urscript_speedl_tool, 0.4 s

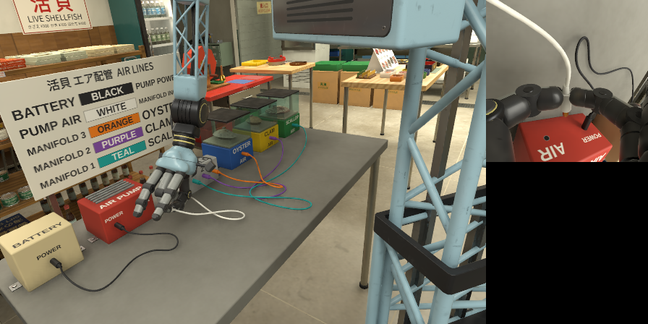R -235 454 729, -26 84 -47, -27 -53 -81, 5, tips 0 -16 155, 30 106 172, 0 12 159, -30 94 176. Base. Camera 517, -3 41 91, 100 8 0

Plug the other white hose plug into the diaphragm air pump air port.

speedl(in_tool([-0.087, -0.006, 0.037, -0.31, -0.44, 0.63]), a=5)
rq_move(255)
set_thumb([0.000, 0.000, 0.000])
set_index([0.000, 0.000, 0.000])
set_middle([0.000, 0.000, 0.000])
set_ring([0.000, 0.000, 0.000])
set_base([0.000, 0.000, 0.000])
